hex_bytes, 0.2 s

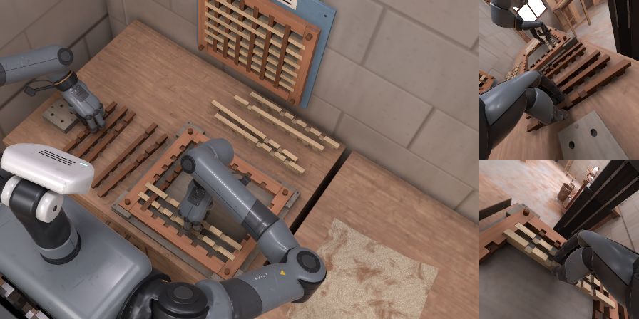R -9 1352 567, 8 100 6, -55 9 -83, 7, tips 17 34 123, 24 58 125, 6 58 124, -14 42 56. L -334 1370 860, 5 100 -3, -82 6 58, 18, tips 16 -29 124, 25 -64 125, 6 -64 124, -13 -40 66. Base. Camera 2264, 6 87 49, 100 -7 0

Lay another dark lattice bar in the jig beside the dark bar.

7F580A812800800800FFF8008008008008008008008008008008008007FF800805800800800D0B800800800800800800800800800800800800800800800
